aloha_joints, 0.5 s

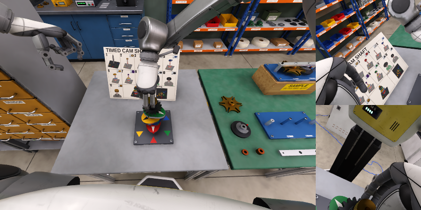R joints 121 23 -126 92 -10 68 46, 434 61 234, 1 -1 -100, -100 9 -1, 33, tips 14 25 134, 26 74 135, 6 75 135, -11 45 61. L joints 22 121 -9 133 127 -41 12, 460 334 368, -11 -20 -97, -89 46 0, 34, tips 14 -16 125, 16 -86 126, 7 -47 80, -11 -44 71. Torso joints 726. Base. Head 6 53. Camera 129 8 616, 60 6 -80, 10 -100 0
[0.379, 2.111, -0.162, 2.323, 2.218, -0.717, 0.217, 0.33, 0.014, -0.016, 0.125, 0.016, -0.086, 0.126, 0.007, -0.047, 0.080, -0.011, -0.044, 0.071, 2.113, 0.409, -2.199, 1.598, -0.180, 1.186, 0.804, 0.32, 0.014, 0.025, 0.134, 0.026, 0.074, 0.135, 0.006, 0.075, 0.135, -0.011, 0.045, 0.061, 0.726, 0.000, 0.000, 0.000, 0.097, 0.926]

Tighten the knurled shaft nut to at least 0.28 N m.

[0.379, 2.107, -0.158, 2.316, 2.220, -0.726, 0.214, 0.32, 0.013, -0.017, 0.125, 0.016, -0.086, 0.127, 0.007, -0.047, 0.080, -0.011, -0.044, 0.071, 2.142, 0.659, -2.265, 2.022, 0.129, 0.409, 1.347, 0.17, 0.017, 0.054, 0.125, 0.023, 0.058, 0.130, 0.006, 0.059, 0.129, -0.011, 0.046, 0.061, 0.725, 0.000, 0.000, 0.000, 0.096, 0.926]
